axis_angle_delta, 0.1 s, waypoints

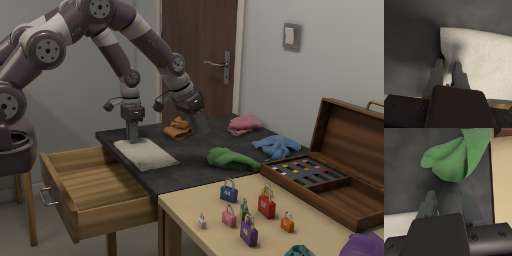R 616 -167 943, 43 -4 -90, 7 -99 7, 41. L 502 115 833, 1 -5 -100, -1 -100 5, 18. Base. Camera -15 -1278 1363, 45 84 -31, 88 -47 2

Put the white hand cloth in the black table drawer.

right position: -0.1 -0.1 0.1
left position: -0.1 -0.4 -0.2; rotation: -0.83 0.56 0.03 0.6; gripper: 1.4
base: 0.0 0.0 0.0
